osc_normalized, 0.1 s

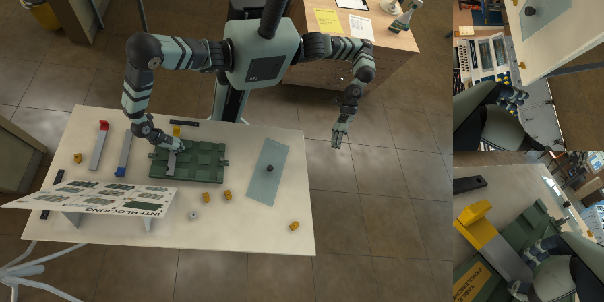R 277 -404 33, 0 0 -100, 31 95 0, 24, tips 13 20 104, 19 57 105, 5 57 105, -9 36 47. L 427 302 128, 56 30 -77, -48 88 0, 81, tips 13 10 103, 18 -89 104, 3 -89 105, -11 -90 102. Base. Camera 692 -402 923, -36 22 -91, 26 96 13

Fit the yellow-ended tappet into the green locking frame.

[-0.002, 0.001, -0.017, 0.000, 0.000, 0.000, 0.76, 0.000, 0.000, 0.000, 0.000, 0.000, 0.000, 0.000, 0.000, 0.000, 0.000, 0.000, 0.000, 0.000, 0.000, 0.000, 0.000, 0.000, 0.000, -1.00, 0.000, 0.000, 0.000, 0.000, 0.000, 0.000, 0.000, 0.000, 0.000, 0.000, 0.000, 0.000, 0.000, 0.000, 0.000]
